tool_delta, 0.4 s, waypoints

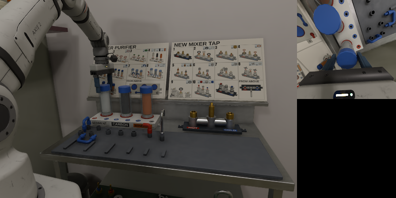R -220 182 927, 0 100 0, -56 0 -83, 67. Camera 343, -1 25 97, 100 4 0

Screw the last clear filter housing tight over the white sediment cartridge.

R500500499500500397500
